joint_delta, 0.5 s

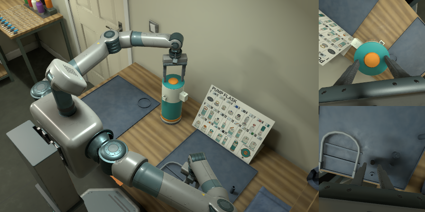R joints 86 80 -118 129 67 -66 47, 379 -428 69, 1 0 -100, 13 -99 0, 38. L joints 99 9 -91 66 98 -94 -74, 706 6 337, 0 0 -100, -75 66 0, 90. Torso joints 784. Base. Camera -221 -744 1393, 50 46 -73, 69 -72 1

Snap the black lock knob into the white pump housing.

R500497500497502500499500 L488500498500493507507500 B500500500
